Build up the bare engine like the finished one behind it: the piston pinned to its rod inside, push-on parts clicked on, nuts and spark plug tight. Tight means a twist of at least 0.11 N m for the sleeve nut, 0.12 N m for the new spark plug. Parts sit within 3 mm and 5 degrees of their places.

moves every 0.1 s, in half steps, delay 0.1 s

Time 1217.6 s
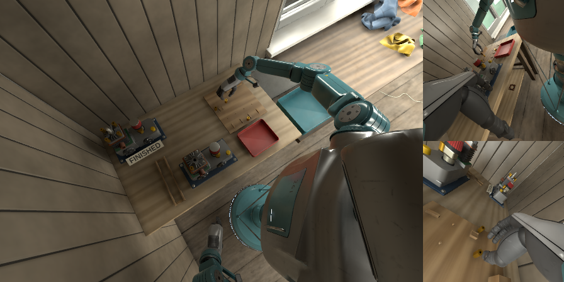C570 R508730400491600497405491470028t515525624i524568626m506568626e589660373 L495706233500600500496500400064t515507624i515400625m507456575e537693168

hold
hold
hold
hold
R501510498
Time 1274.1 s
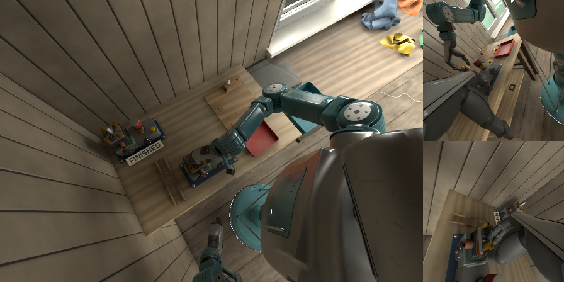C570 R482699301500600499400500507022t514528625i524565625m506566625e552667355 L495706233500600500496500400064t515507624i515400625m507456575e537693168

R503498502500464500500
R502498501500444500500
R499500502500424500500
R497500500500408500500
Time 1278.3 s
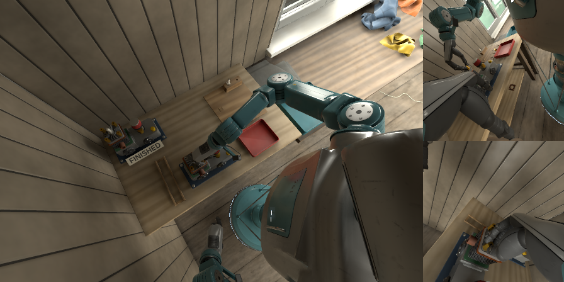C570 R482698302500600500405500469002t510539623i525554624m505557625e555661362 L495706232500600500496500400064t515507624i515400625m507456575e537693168

R499500502t515522490m500486493
hold
Rt515522490i496490495m499487493
hold
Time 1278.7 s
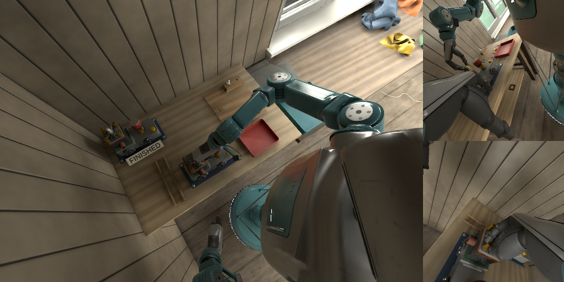C570 R482698302500600500406500467002t511539623i525555625m506558625e555660363 L495706233500600500496500400064t515507624i515400625m507456575e537693168

Rt511516495i497492497m499490496
Rt503505499i500498500m501497499
Rt500499500i501501500m501501500
Ri500502500m501502500
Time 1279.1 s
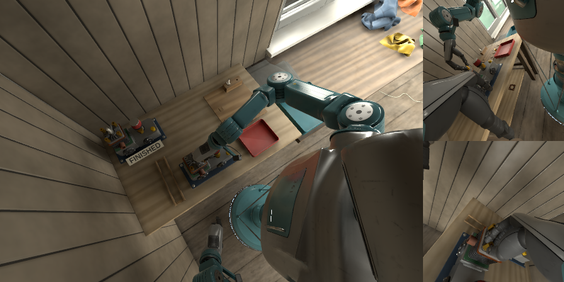C570 R482698302500600500406500467003t510538624i525555625m506558626e555660363 L495706233500600500496500400064t515507624i515400625m507456575e537693168

Rt501499500i500503500m501502500
Rt501498500i500503500m501502500
Rt502494500i500506500m500506500
Rt504488500i500511500m500509500
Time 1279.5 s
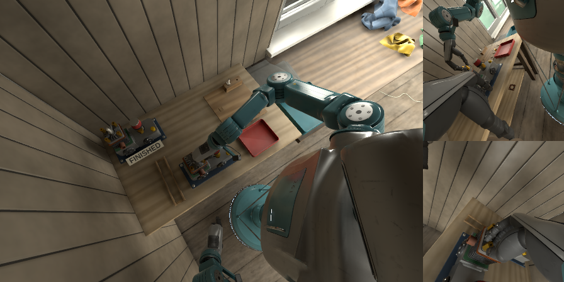C570 R482698302500600500405500468010t510535624i526559625m507561626e555660362 L495706233500600500496500400064t515507624i515400625m507456575e537693168

Rt504490501i498511500m500506500
Rt503494501i498506501
Ri499501500
hold
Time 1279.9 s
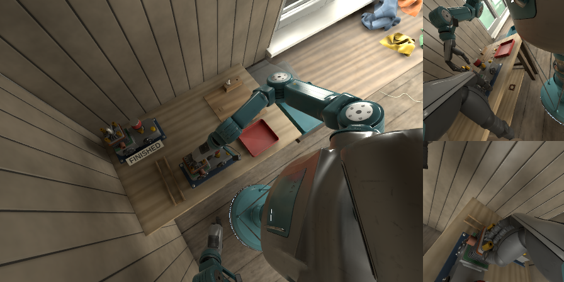C570 R482698302500600500405500468029t515525625i524569626m507568626e555660362 L495706233500600500496500400064t515507624i515400625m507456575e537693168

R500496500i500499500
R500484500
R503466502
R515446517500504500500
R528442535499508502500
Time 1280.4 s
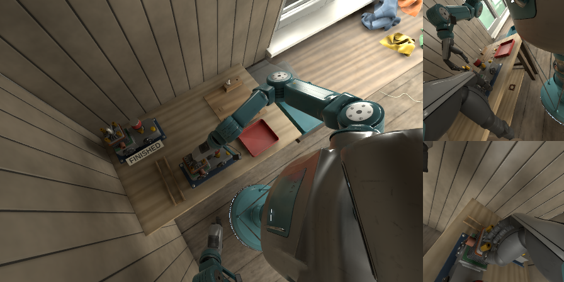C570 R482695302500600500405500468028t515525625i524568626m507568626e554659363 L495706233500600500496500400064t515507624i515400625m507456575e537693168

R545476556499512502500
R556520571500516503500
R560544576500518503500
R560550576500516503500
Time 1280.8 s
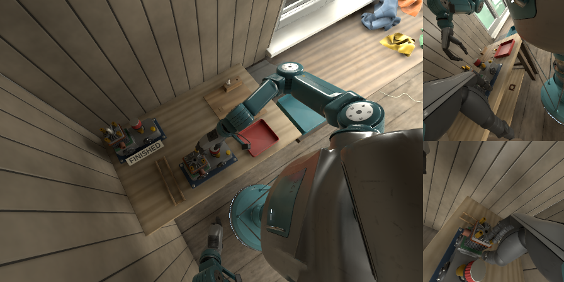C570 R489689310499600499403499474028t515525625i524568626m507568626e565656370 L495706232500600500496500400064t515507624i515400625m507456575e537693168

R560552576499516502500
R560552576499516502500
R561552574500516503500
R559550573502518501500
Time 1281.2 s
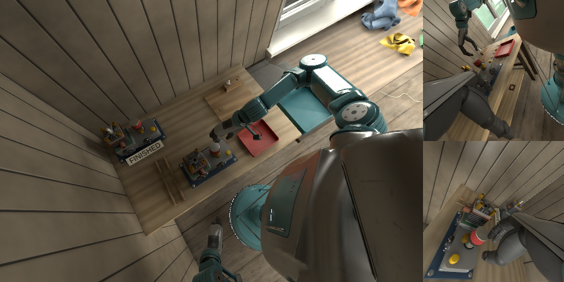C570 R503701328496600499401496487028t515525625i524568626m507568626e587653377 L495706233500600500496500400064t515507624i515400625m507456575e537693168

R559550573502518501500
R558552575500516503500
R560552576500516503500
R560552576500516503500
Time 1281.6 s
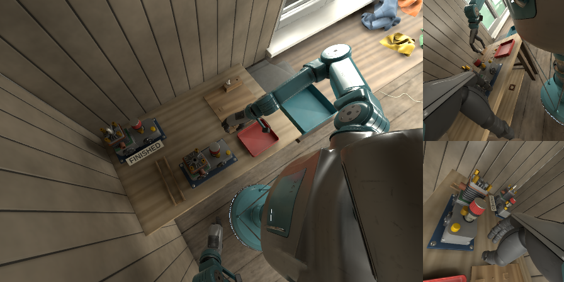C570 R515711344494600500400494500028t515525625i524568626m507568626e604644379 L495706233500600500496500400064t515507624i515400625m507456575e537693168

R560552576499518502500
R559550573499518502500
R556548571500516503500
R553546565500514503500
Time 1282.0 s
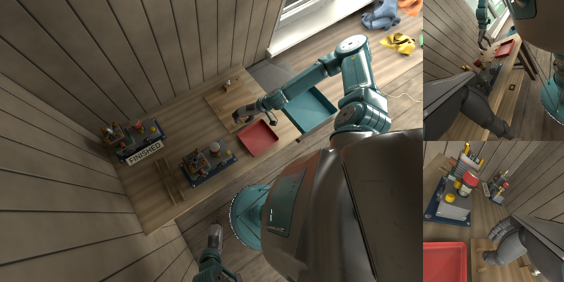C570 R528722360493600501401493512028t515525625i524568626m507568626e613636379 L495706233500600500496500400064t515507624i515400625m507456575e537693168

R540534550500512500500
R527522534500508500500
R513512518
R508508509500502500500
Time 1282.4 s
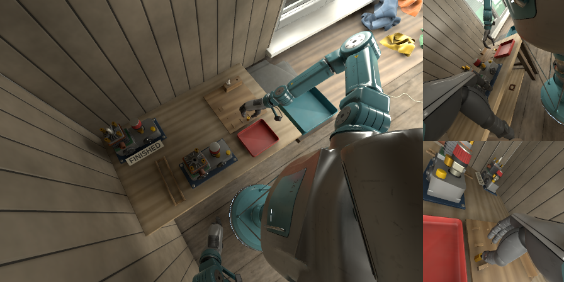C570 R537729371492600501402492520028t515525625i524568626m507568626e615633378 L495706233500600500496500400064t515507624i515400625m507456575e537693168

hold
hold
hold
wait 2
R500510500502500501500
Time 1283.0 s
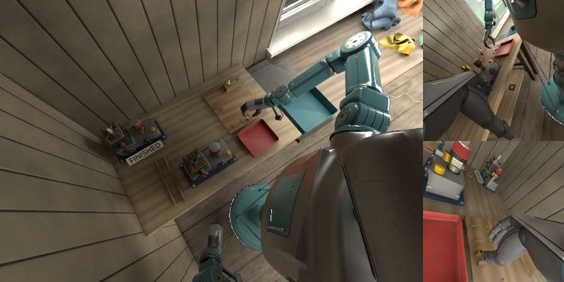C570 R538730372492600501403492521028t515525625i524568626m507568626e615633378 L495706233500600500496500400064t515507624i515400625m507456575e537693168

R502522501
R502534501
R500538503
R500534500
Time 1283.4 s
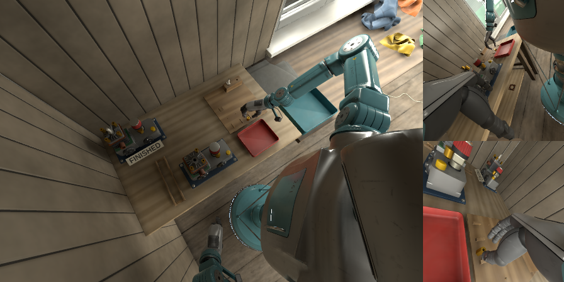C570 R538734372491600502403491521028t515525625i524568626m507568626e615637378 L495706233500600500496500400064t515507624i515400625m507456575e537693168

R500526500
R500516500
R500510500502500501500
hold
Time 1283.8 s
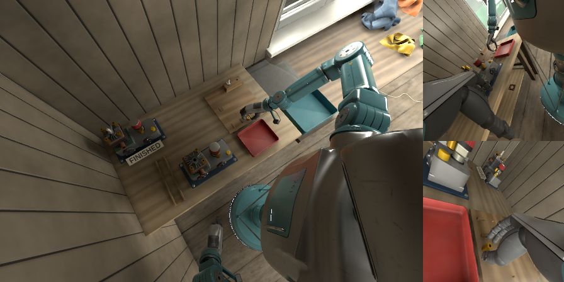C570 R538740372491600502403491521028t515525625i524568626m507568626e615642377 L495706233500600500496500400064t515507624i515400625m507456575e537693168

hold
hold
Rt500504500i500497500m500496500
Rt500506500i500494500m500494500
Rt500506500
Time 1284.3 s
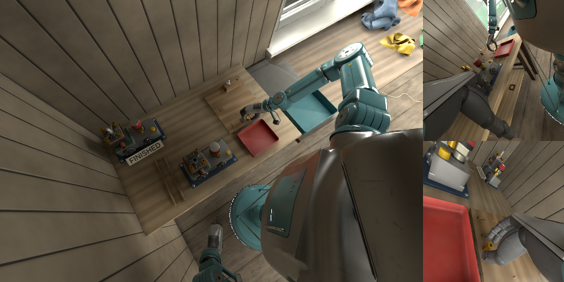C570 R538741372491600502403490521025t515527625i524567626m507566626e615643376 L495706233500600500496500400064t515507624i515400625m507456575e537693168

Rt500505500i500494500m500494500
Rt500505500i500494500m500494500
Rt500505500i500494500m500494500
Rt500505500i500494500m500494500
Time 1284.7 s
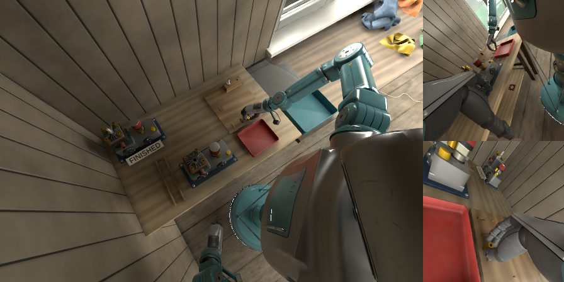C570 R538741372491600502403490521011t515533625i524559626m507559626e615643376 L495706233500600500496500400064t515507624i515400625m507456575e537693168

Rt500500499i500494499m500499499
Rt500500499i500493499
Rt501509498i499497499m499495498
Rt501516496i498497499m499492498
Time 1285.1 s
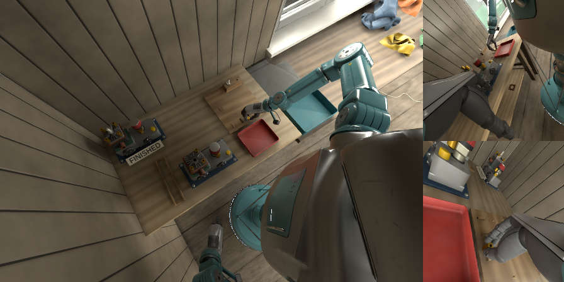C570 R538741372491600502403490521009t515532625i525553626m507558626e615642376 L495706233500600500496500400064t515507624i515400625m507456575e537693168

Ri498498498m499492497
R500498500i499496498
R500484500i499495498
R497466498500498500500
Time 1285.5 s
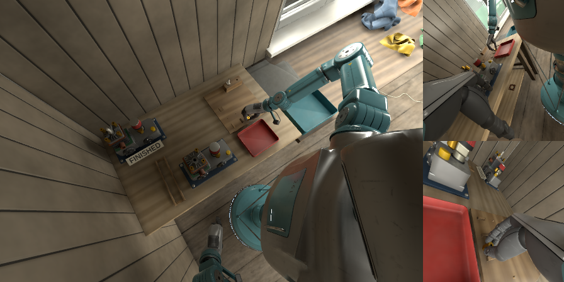C570 R538740372491600502403490521006t515535625i524555625m506557626e615642376 L495706233500600500496500400064t515507624i515400625m507456575e537693168

R484440488500490500500
R469422475500480500500
R453428460500468500500t501514495i499495498m500492496
R442444448500460500500t501515495
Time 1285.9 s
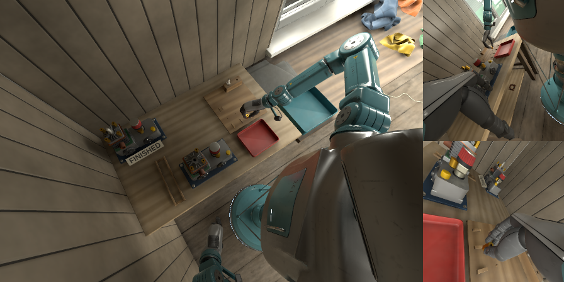C570 R533727368491600502401490511006t515535625i524555625m506557626e615634378 L495706233500600500496500400064t515507624i515400625m507456575e537693168

R434454445500454500500i499494498
R433454443500452500500m499491496e460512509
R432454441500452500500t501515495i498494498
R424450434500448500500t501516495m499490496
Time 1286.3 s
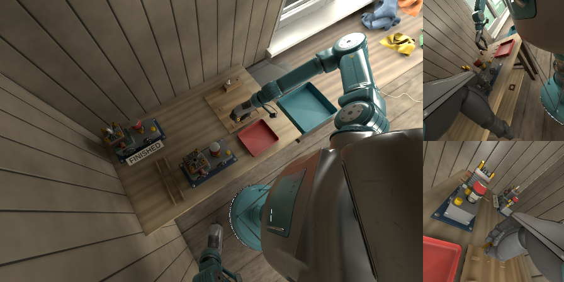C570 R520717357491600499403491479006t515535625i524554625m506557626e609636380 L495706233500600500496500400064t515507624i515400625m507456575e537693168

R415446427498442499500t501517494
R410440423499436502500i498493497
R410438420499436502500m500490495
R410438420500436500500
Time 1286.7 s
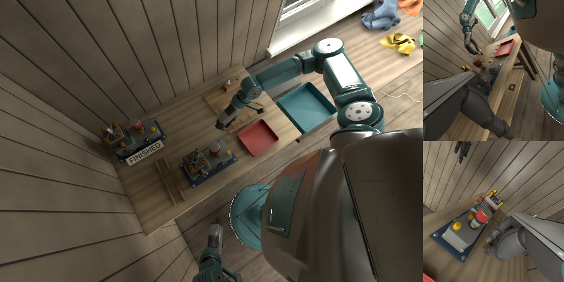C570 R502706342492600495420491441006t515535625i524555625m506557626e593641381 L495706233500600500496500400064t515507624i515400625m507456575e537693168

R410440420500438500500
R412440422500438500500
R410442423500438500500
R409440422500438500500
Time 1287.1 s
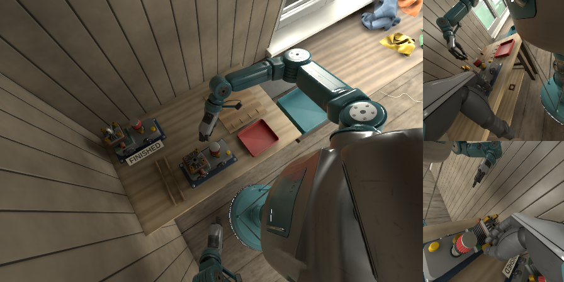C570 R484693325496600492454491412006t515535625i524554625m507557626e566646375 L495706233500600500496500400064t515507624i515400625m507456575e537693168

R409442422500438500500
R419466428502444501500
R432502438502454501500e392470385
R456530459500470500500e430482411
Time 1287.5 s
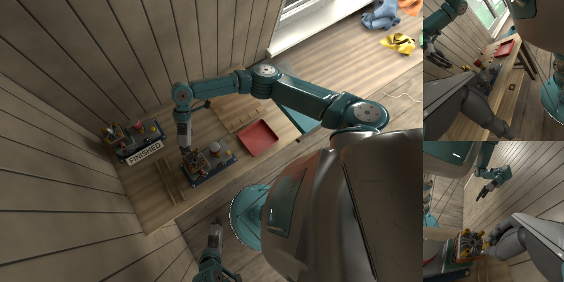C570 R466684309500600490495490401006t515535625i524554625m507557626e536642355 L495706232500600500496500400064t515507624i515400625m507456575e537693168

R480538484500486503500
R496534499
R500520503
R499510502
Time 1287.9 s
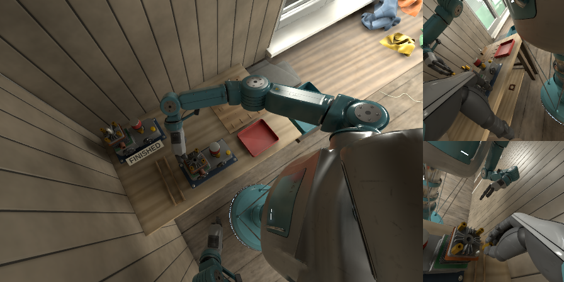C570 R462690306500600490505490401006t515535625i524554625m507557626e527641343 L495706233500600500496500400064t515507624i515400625m507456575e537693168

hold
hold
hold
hold
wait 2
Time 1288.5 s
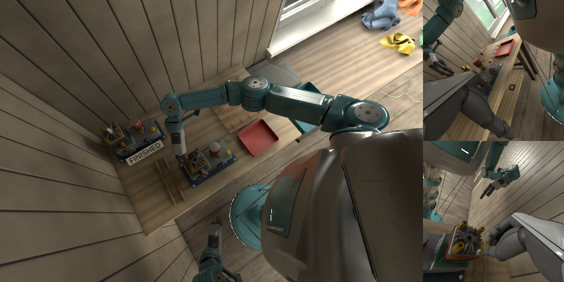C570 R462692306499600490505490401006t515535625i524554625m507557626e527641343 L495706233500600500496500400064t515507624i515400625m507456575e537693168

R502502501t500517494i499494498
R503504500
R503508500500500503500
R503510500502500504500
R503510500502500504500
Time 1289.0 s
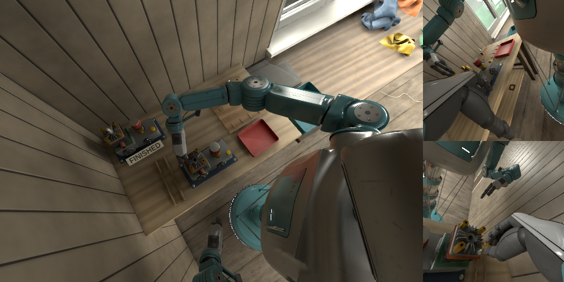C570 R462693306499600491505491401006t515535625i524554625m507557626e527642344 L495706233500600500496500400064t515507624i515400625m507456575e537693168

R501510498
R501510498
R501512498
R500512500
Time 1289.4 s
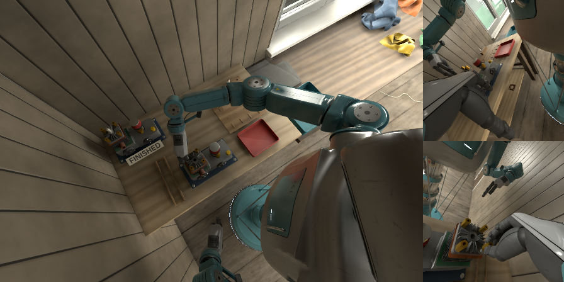C570 R463695306497600491505492400006t515535625i524554625m507557626e528643345 L495706233500600500496500400064t515507624i515400625m507456575e537693168

R500512500
R500514500
R500510500
R500506500
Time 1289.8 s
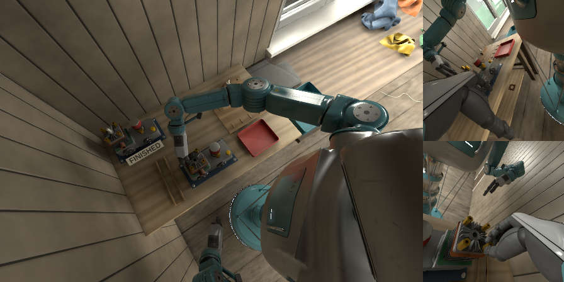C570 R463698306497600491505492400006t515535625i524554625m507558626e528645344 L495706233500600500496500400064t515507624i515400625m507456575e537693168

R501506498
hold
R500500500
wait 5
Rt500516495i499495498
Rt500507498i499498499m499495498
R501502498t500499500i500501500m500501500
Rt500499500
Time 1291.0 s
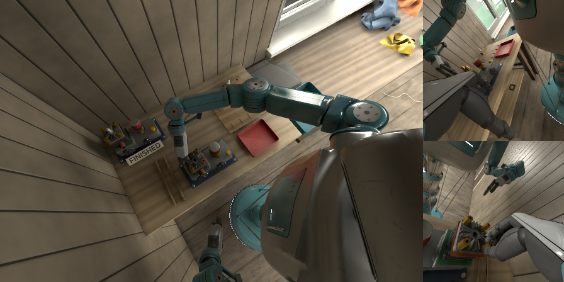C570 R463698306497600491505492400007t515534625i524554625m507558626e528645344 L495706233500600500496500400064t515507624i515400625m507456575e537693168

Rt500499500i500502500m500502500
R500500500t500499500i500503500m500502500
Rt500497500i500504500m500504500
Rt500495499i500507500m500505499
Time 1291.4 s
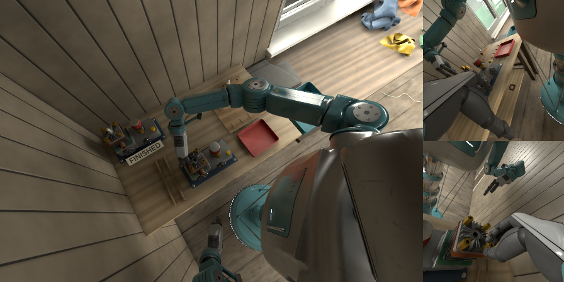C570 R463698306497600491505492400011t515532625i524557625m507560626e528645344 L495706233500600500496500400064t515507624i515400625m507456575e537693168

Rt501497499m500503499
Rt501500499
Rt500501500
R498500509506500499500m499500500
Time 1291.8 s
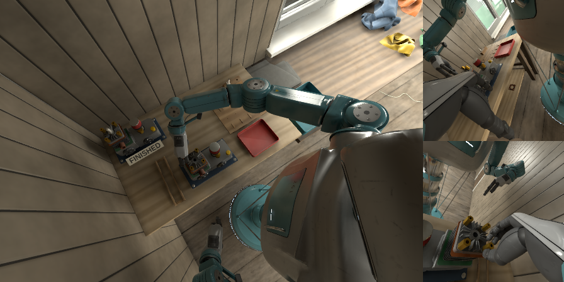C570 R463698306497600491505492400019t515529624i524563625m507564625e528645344 L495706233500600500496500400064t515507624i515400625m507456575e537693168

R497502520511498496500
R480502515509498495500t500501500
R464504500505500497500
R466502485m500497499
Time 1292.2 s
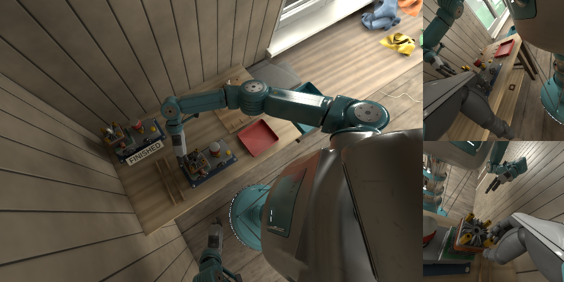C570 R461698308500600496506496400021t515530624i525567626m506565626e526643340 L495706232500600500496500400064t515507624i515400625m507456575e537693168

R483502476i498495499m500499500
R512500476
R537500483
R549500496
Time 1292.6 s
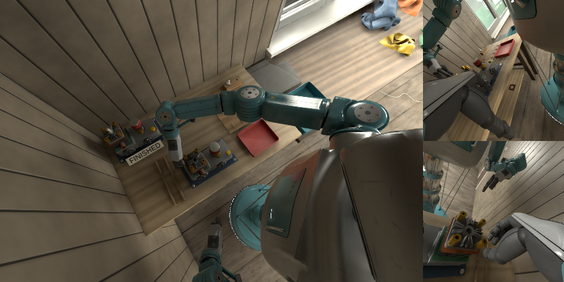C570 R459698304500600498506498400018t515530624i523563625m506563625e523642334 L495706232500600500496500400064t515507624i515400625m507456575e537693168

R551500507
R539500516t505504500
R517498524
R487500526t501501500
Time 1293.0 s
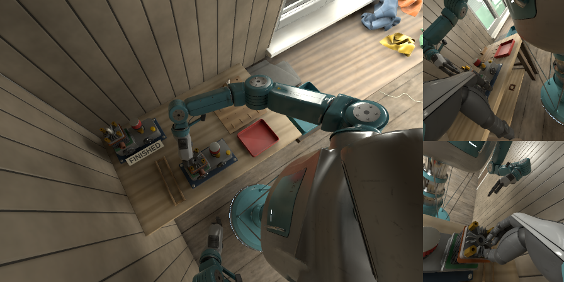C570 R468698306499600498505498400018t515530624i523563625m506563625e531646347 L495706233500600500496500400064t515507624i515400625m507456575e537693168

R464502520
R451500504
R445500495
R460500483i500499500m500494498
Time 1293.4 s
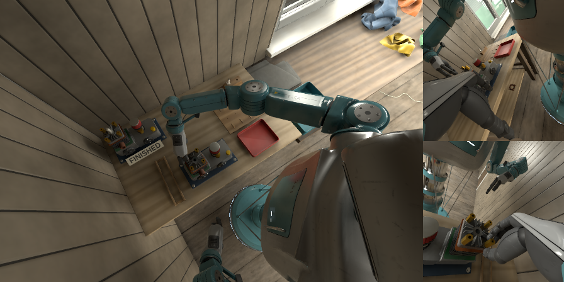C570 R461698308500600497506497400020t516531624i524566626m506566626e526644341 L495706232500600500496500400064t515507624i515400625m507456575e537693168

R482500478m500498499
R512502476
R535500482m500501500e531516563
R549500496
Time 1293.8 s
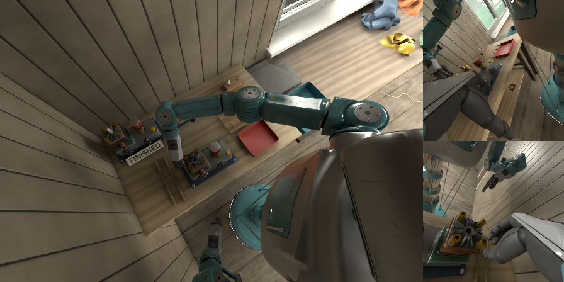C570 R459698304500600497506497400017t515531624i524563625m506563625e523642334 L495706232500600500496500400064t515507624i515400625m507456575e537693168

R552500508
R542500515
R517500524
R487500526
